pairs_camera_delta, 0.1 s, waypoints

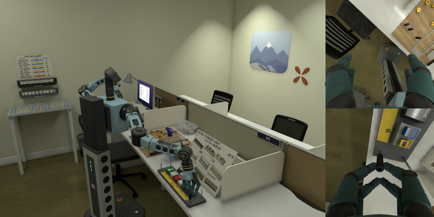R 164 462 1340, 18 98 9, 76 -20 62, 9, tips 18 -12 131, 19 13 131, -19 6 128, -19 -5 128. L -435 -85 2233, 2 96 29, 91 11 -40, 112, tips 19 66 131, 19 -66 131, -19 -66 131, -19 66 131. Base. Camera 1672, -2 -96 -28

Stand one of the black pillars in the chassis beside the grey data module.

R: position x=+0 y=+24 z=+7 rotation rx=-0.2 ry=+0.2 rz=-0.6 grip=-9 thumb thumb_x=+0 thumb_y=+14 thumb_z=-6 index index_x=+0 index_y=-22 index_z=-11 middle middle_x=+0 middle_y=-12 middle_z=-6 ring ring_x=+0 ring_y=+12 ring_z=-7 | L: position x=+0 y=+0 z=+1 rotation rx=-0.1 ry=+0.0 rz=+0.0 | base forward=+0 left=+0 turn_left=+0.0
